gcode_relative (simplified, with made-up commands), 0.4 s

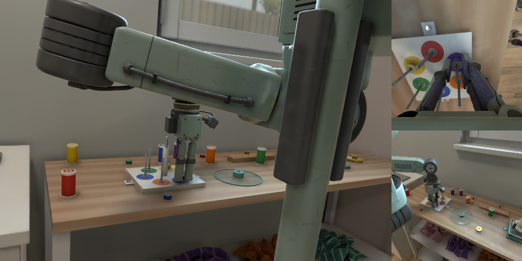R 534 79 36, -1 0 -100, -100 9 1, 18. Base. Camera -125 406 280, 87 -47 -18, -46 -88 9

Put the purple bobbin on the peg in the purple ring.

G91 G1 X-0.2 Y-0.3 Z-0.5 A0.0 B0.0 C0.0 S29.3
